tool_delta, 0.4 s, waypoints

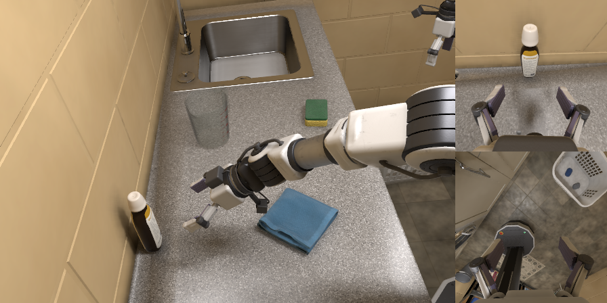R 559 705 1073, 0 100 0, 70 0 72, 96. L -154 667 536, -80 60 7, 8 0 100, 92. Camera 803, -8 69 72, 99 11 0

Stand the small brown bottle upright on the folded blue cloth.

R500500500500500500500 L515496526506517496500
